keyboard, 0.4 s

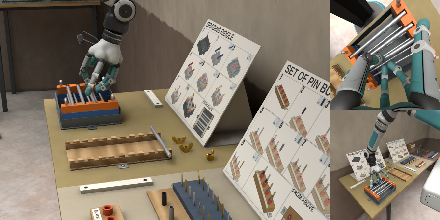R -221 487 1615, -36 93 -8, 90 37 21, 15, tips 0 -17 147, 100 -33 140, 9 12 147, -10 12 147, -94 -31 142. Base. Camera 578, 0 33 94, 100 1 0

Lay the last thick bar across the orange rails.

> d61 r19 s46 i1 l4 index 8 -3 -6 little -11 -3 -8
